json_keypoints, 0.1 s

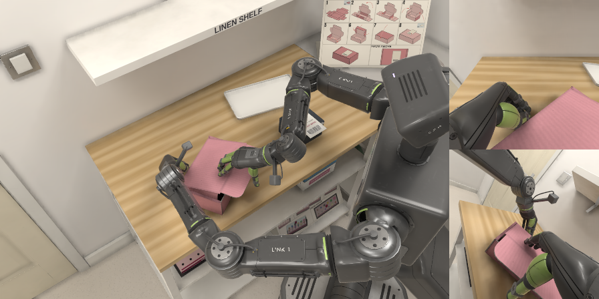R 442 26 887, 23 4 -97, 96 18 23, 96, tips 15 -12 123, 21 104 125, 4 106 125, -13 107 122, -27 101 104. L 640 22 833, -21 -55 -81, -96 27 7, 0, tips 15 -41 124, 21 -51 126, 4 -50 125, -12 -51 122, -28 -53 109. Base. Camera 139 643 1846, 31 -56 -77, -90 -43 -6
{"right": {"points": [413.9, 21.9, 1003.9, 386.1, 16.1, 873.6, 497.0, 36.5, 900.7], "thumb": [15.0, -12.4, 122.9], "index": [20.7, 103.7, 124.9], "middle": [3.7, 106.0, 125.4], "ring": [-13.0, 106.5, 121.6], "little": [-26.9, 101.0, 104.0]}, "left": {"points": [666.0, 88.3, 929.8, 630.8, 24.7, 833.8, 650.0, 19.3, 832.5], "thumb": [14.8, -41.3, 124.3], "index": [21.2, -51.3, 125.8], "middle": [3.9, -49.6, 125.0], "ring": [-12.2, -51.0, 121.9], "little": [-27.5, -53.0, 109.4]}, "base": [0.0, 0.0, 0.000]}

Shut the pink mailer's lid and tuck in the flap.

{"right": {"points": [424.3, 21.3, 1009.0, 389.7, 14.4, 880.5, 502.2, 33.1, 901.5], "thumb": [14.8, -11.6, 123.1], "index": [20.9, 106.4, 123.7], "middle": [3.6, 106.1, 125.4], "ring": [-12.9, 106.6, 121.6], "little": [-27.5, 103.9, 102.1]}, "left": {"points": [666.0, 84.4, 930.5, 630.2, 21.0, 834.6, 649.5, 15.4, 833.2], "thumb": [15.6, -45.2, 123.2], "index": [20.9, -48.3, 124.8], "middle": [4.0, -49.1, 124.6], "ring": [-12.2, -51.4, 121.1], "little": [-27.6, -53.6, 109.4]}, "base": [-0.1, -0.1, 0.000]}
